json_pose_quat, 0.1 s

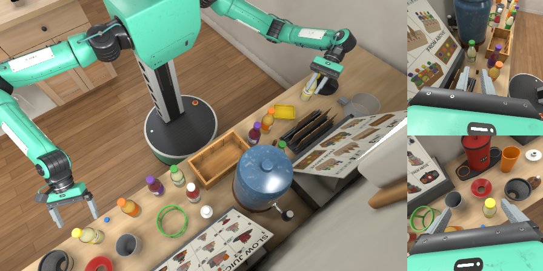R 520 -667 246, 64 -28 -71, -43 -90 -3, 110. L 671 311 295, 21 -81 -55, -98 -18 -10, 25. Camera 910 -379 1055, -41 26 -88, 61 79 -5
{"right": {"position": [0.520, -0.667, 0.246], "rotation": [0.069, 0.902, -0.207, 0.372], "gripper": 0.110}, "left": {"position": [0.671, 0.311, 0.295], "rotation": [0.267, 0.663, -0.581, 0.389], "gripper": 0.025}}

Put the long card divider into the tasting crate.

{"left": {"position": [0.704, 0.310, 0.245], "rotation": [0.240, 0.673, -0.623, 0.318], "gripper": 0.024}}
